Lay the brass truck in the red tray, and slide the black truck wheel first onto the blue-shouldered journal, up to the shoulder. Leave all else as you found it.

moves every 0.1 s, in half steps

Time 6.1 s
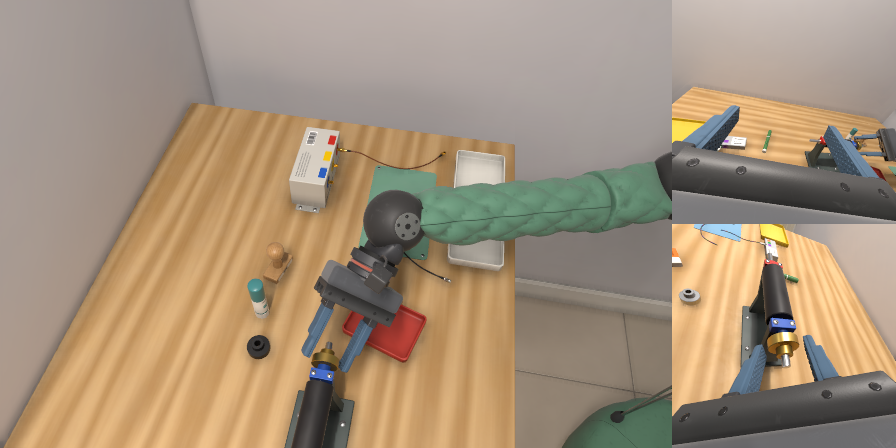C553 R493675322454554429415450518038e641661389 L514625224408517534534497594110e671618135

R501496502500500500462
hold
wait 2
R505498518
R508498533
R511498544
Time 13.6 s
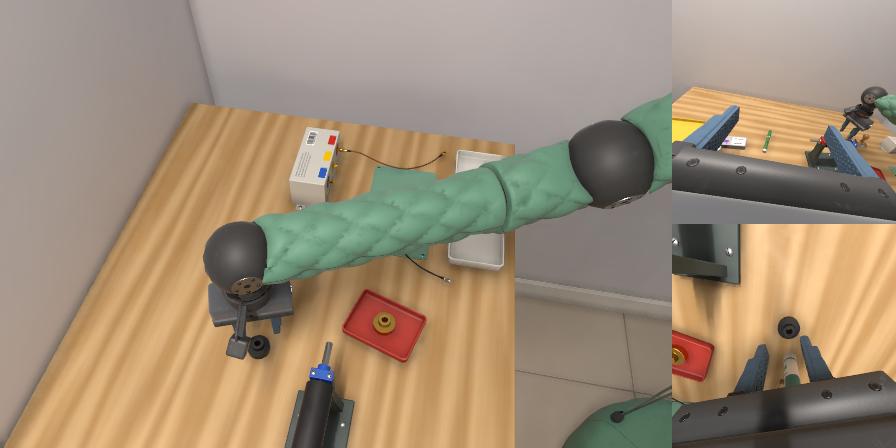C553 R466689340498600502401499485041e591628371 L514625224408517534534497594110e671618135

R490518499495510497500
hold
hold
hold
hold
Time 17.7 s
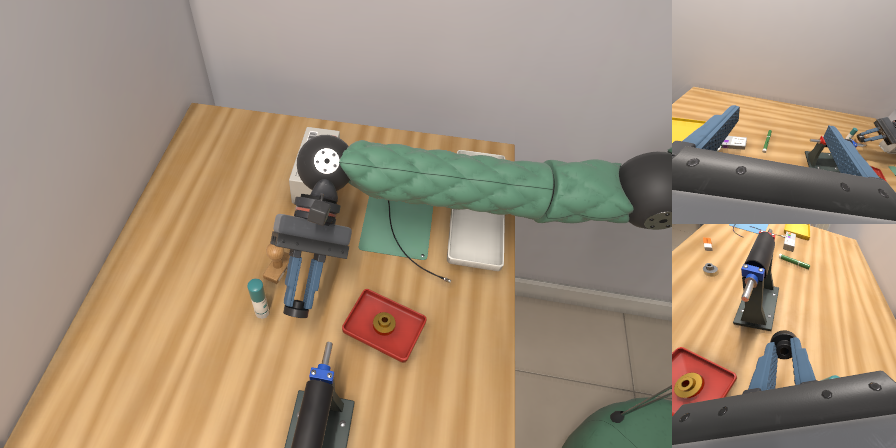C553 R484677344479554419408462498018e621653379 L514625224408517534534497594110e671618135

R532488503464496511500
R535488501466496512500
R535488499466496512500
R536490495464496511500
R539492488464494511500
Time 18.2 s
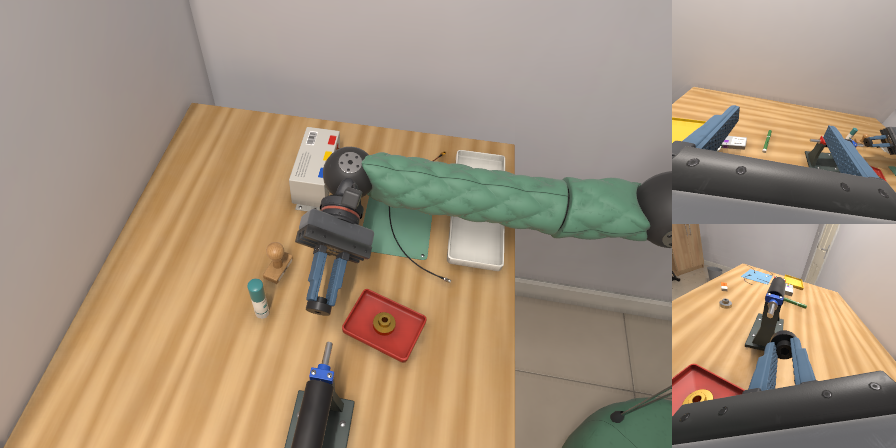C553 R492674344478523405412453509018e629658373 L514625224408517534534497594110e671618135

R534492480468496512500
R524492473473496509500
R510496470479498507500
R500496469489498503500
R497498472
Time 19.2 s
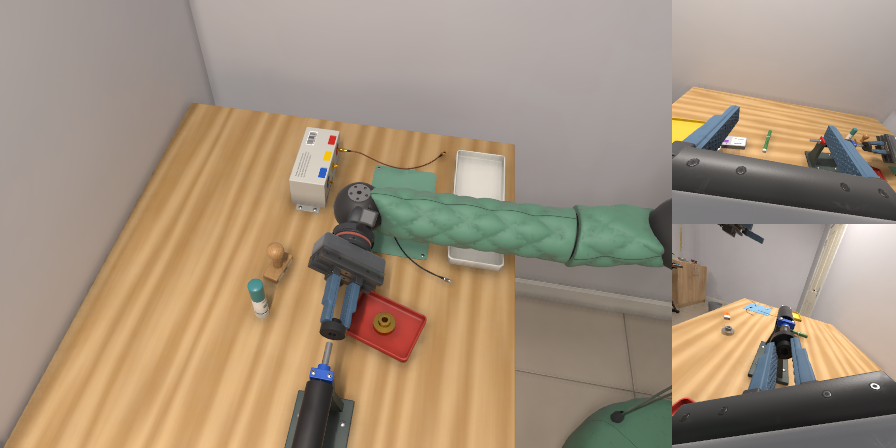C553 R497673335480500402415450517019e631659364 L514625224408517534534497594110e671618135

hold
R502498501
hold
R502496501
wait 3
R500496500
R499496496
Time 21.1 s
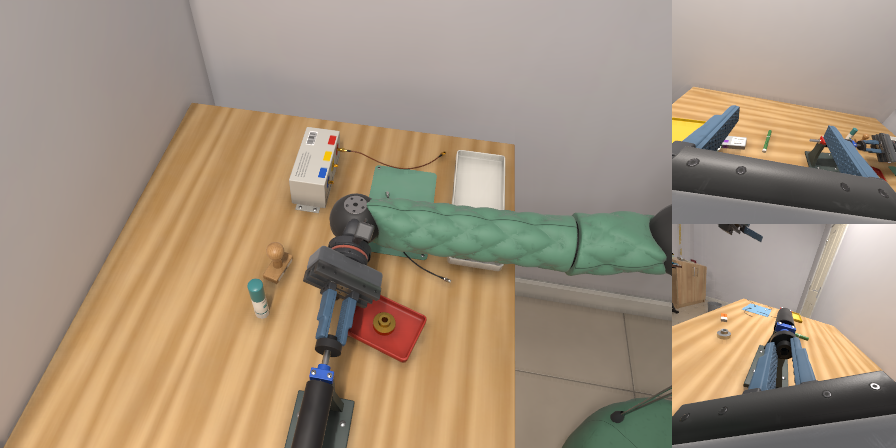C553 R495673328481500402415450517019e630659361 L514625224408517534534497594110e671618135

R500496492
R499496489
R499496489
R499496489
R499496489
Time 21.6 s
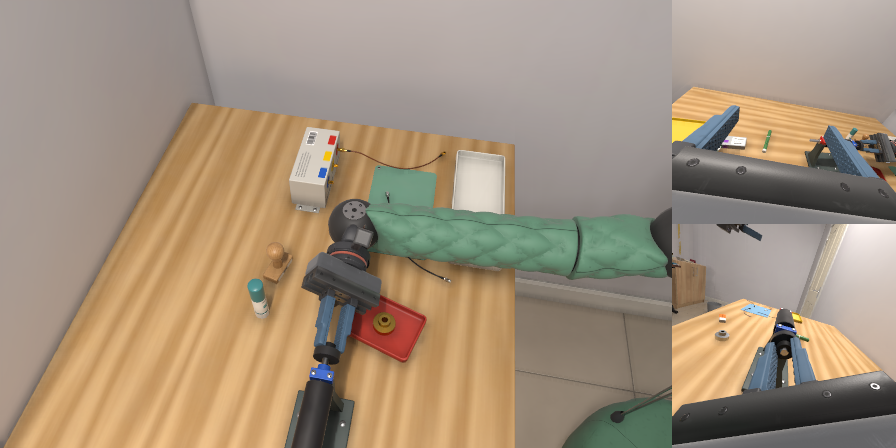C553 R494673325480500402415450517019e630658359 L514625224408517534534497594110e671618135

R499496489
R499496489
R499496487
hold
hold
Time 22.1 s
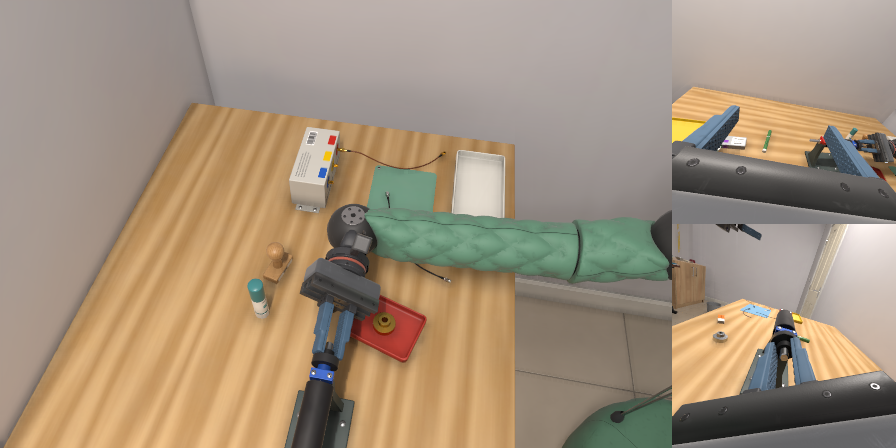C553 R494673323480500402415450517019e629658358 L514625224408517534534497594110e671618135

hold
R500496494
R500496492
R499496489
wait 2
R502496501
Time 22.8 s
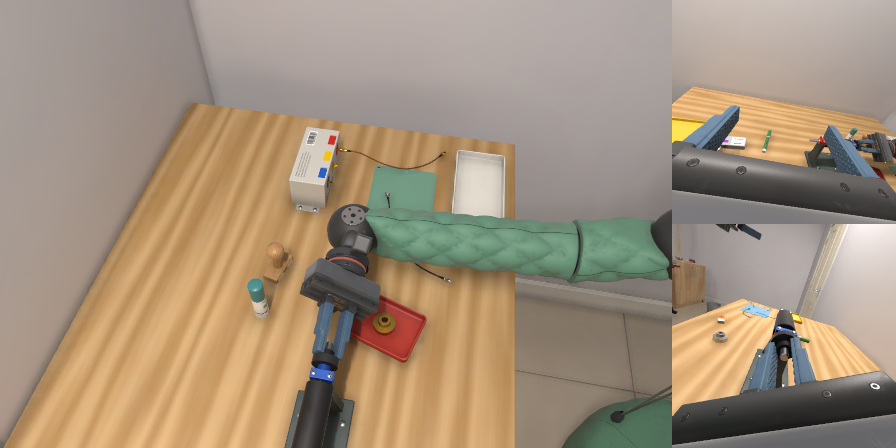C553 R494673323480500402415450517019e629658358 L514625224408517534534497594110e671618135

hold
hold
hold
R503496503 L503496505
hold
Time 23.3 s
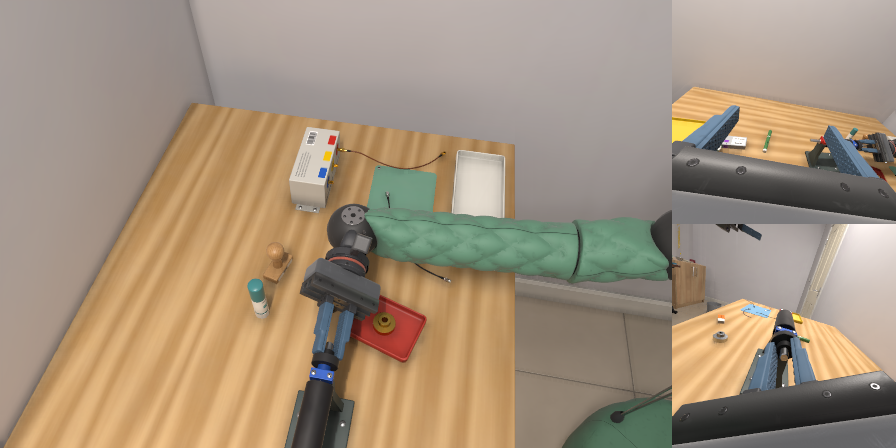C553 R494673323480500402415450517019e630658358 L514625224408517534534497594110e671618135

hold
hold
R503496503500500500522
hold
hold
hold
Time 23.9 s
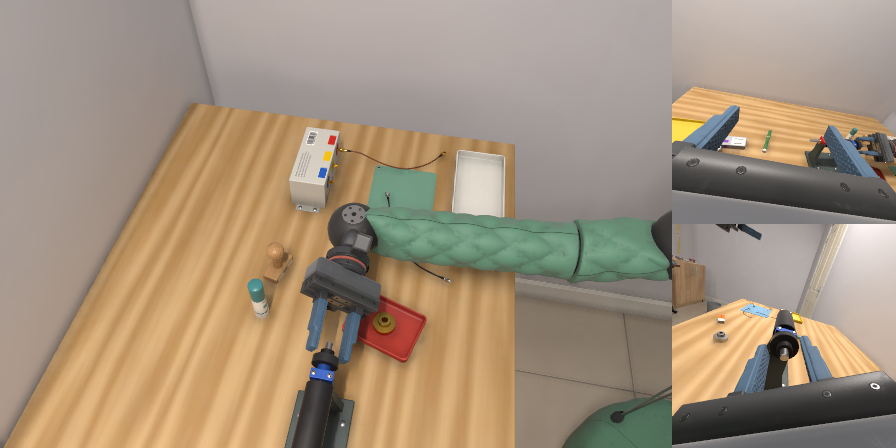C553 R494673323480501402415450517041e630658358 L514625224408517534534497594110e671618135

R501498502
R504496516
R508492533
R514484564 L503496503
R519476584
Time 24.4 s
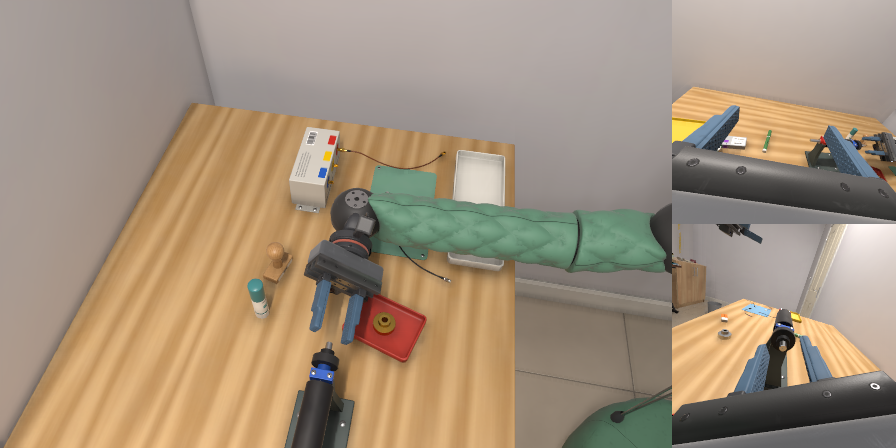C553 R496671333480501402415450517041e631659362 L514625224408517534534497594110e671618135

R522466597
R520462588
R516464573
R513472551
R507482527
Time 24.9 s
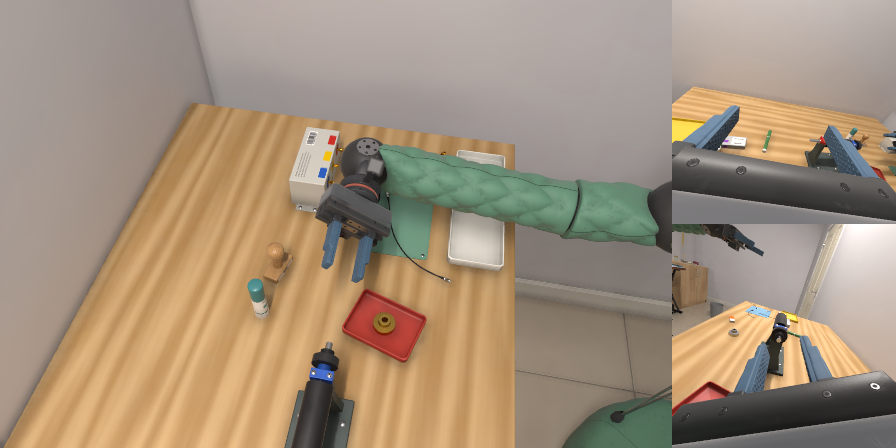C553 R500663352480501402415450517041e633660373 L514625224408517534534497594110e671618135

R504492509
hold
hold
hold
hold
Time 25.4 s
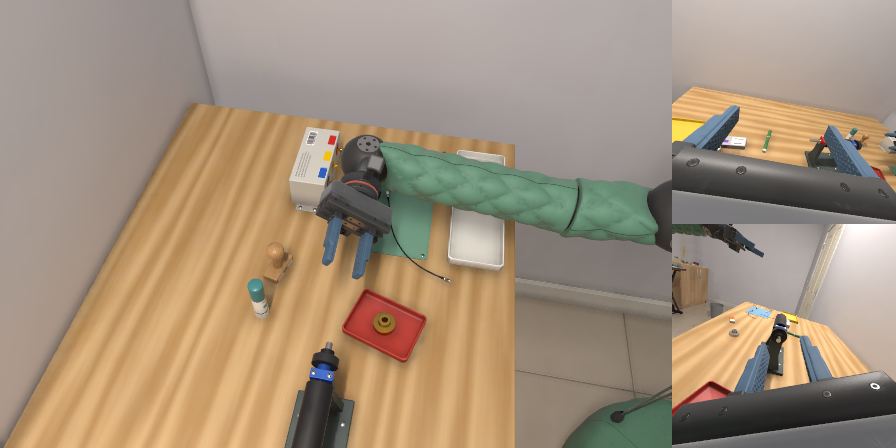C553 R500663352480501402415450517041e633660373 L514625224408517534534497594110e671618135

hold
hold
hold
hold
hold
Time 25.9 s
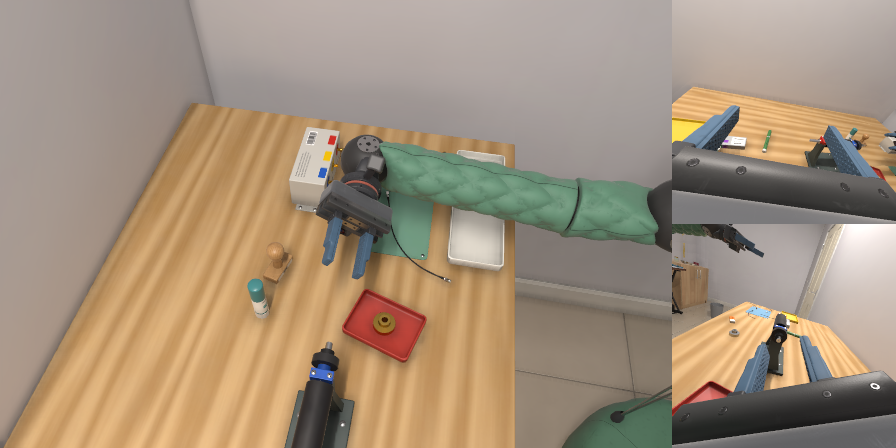C553 R500663352480501402415450517041e633660373 L514625224408517534534497594110e671618135

done
